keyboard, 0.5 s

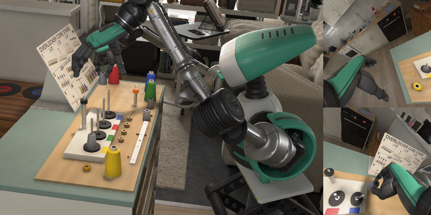R -184 566 1475, -6 99 -12, -90 0 43, 10, tips 15 29 124, 16 63 125, 7 45 62, -10 43 56, -22 41 51. L -131 376 997, 0 100 0, 99 0 15, 96, tips 15 12 123, 21 -106 124, 4 -106 125, -13 -107 122, -28 -104 102. Base. Camera 1627, 3 43 90, 100 -8 0

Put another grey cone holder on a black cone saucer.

R> d5 r25 s110 q14 j1 x10
